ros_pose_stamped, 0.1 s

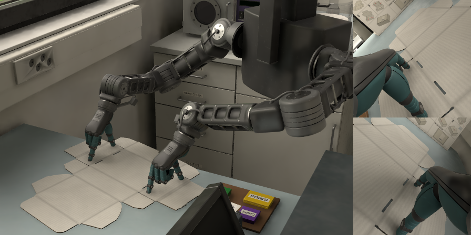R 567 -293 13, 0 0 -100, 95 32 0, 72, tips 15 -13 123, 15 105 124, 6 44 74, -10 40 66. L 522 -1 13, 0 0 -100, -100 2 0, 72, tips 14 13 123, 15 -106 124, 6 -44 74, -10 -40 66. Base. Camera 1294 1048 859, -55 -71 -43, -79 62 -1
right_pose: {position: {x: 0.5671, y: -0.2928, z: 0.0127}, orientation: {x: 0.583, y: 0.813, z: 0.000, w: 0.002}}
right_gripper: {position: 0.0721}
right_thumb: {thumb_x: 0.0151, thumb_y: -0.0126, thumb_z: 0.1228}
right_index: {index_x: 0.0152, index_y: 0.1052, index_z: 0.1238}
right_middle: {middle_x: 0.0060, middle_y: 0.0436, middle_z: 0.0742}
right_ring: {ring_x: -0.0100, ring_y: 0.0402, ring_z: 0.0661}
left_pose: {position: {x: 0.5217, y: -0.0007, z: 0.0126}, orientation: {x: -0.701, y: 0.713, z: -0.001, w: 0.000}}
left_gripper: {position: 0.0725}
left_thumb: {thumb_x: 0.0138, thumb_y: 0.0128, thumb_z: 0.1227}
left_index: {index_x: 0.0150, index_y: -0.1057, index_z: 0.1236}
left_middle: {middle_x: 0.0061, middle_y: -0.0436, middle_z: 0.0741}
left_ring: {ring_x: -0.0100, ring_y: -0.0404, ring_z: 0.0660}
base: {forward: 0.0000, left: 0.0000, turn_left: 0.000}

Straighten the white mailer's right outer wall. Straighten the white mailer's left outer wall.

right_pose: {position: {x: 0.5600, y: -0.2933, z: 0.0046}, orientation: {x: 0.583, y: 0.812, z: -0.003, w: -0.003}}
right_gripper: {position: 0.0702}
right_thumb: {thumb_x: 0.0173, thumb_y: -0.0120, thumb_z: 0.1237}
right_index: {index_x: 0.0153, index_y: 0.1044, index_z: 0.1240}
right_middle: {middle_x: 0.0061, middle_y: 0.0436, middle_z: 0.0741}
right_ring: {ring_x: -0.0101, ring_y: 0.0400, ring_z: 0.0665}
left_pose: {position: {x: 0.5155, y: -0.0016, z: 0.0054}, orientation: {x: -0.698, y: 0.716, z: 0.002, w: 0.000}}
left_gripper: {position: 0.0694}
left_thumb: {thumb_x: 0.0160, thumb_y: 0.0117, thumb_z: 0.1238}
left_index: {index_x: 0.0166, index_y: -0.1024, index_z: 0.1251}
left_middle: {middle_x: 0.0061, middle_y: -0.0436, middle_z: 0.0740}
left_ring: {ring_x: -0.0101, ring_y: -0.0398, ring_z: 0.0663}
base: {forward: -0.0001, left: -0.0001, turn_left: 0.000}
